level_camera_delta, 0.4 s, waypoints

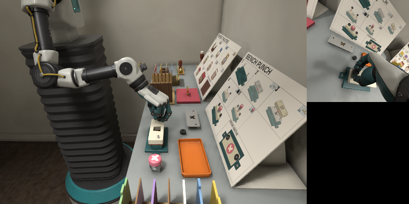R -2 391 607, 0 100 -1, 94 0 -34, 16, tips 15 32 124, 24 63 126, 6 62 125, -10 41 57, -22 41 52. Base. Camera 460, -3 47 88, 100 7 0

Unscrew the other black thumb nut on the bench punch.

R500500500501412500485t500514496i499492498m500493497r499502499l500501499 B500500500
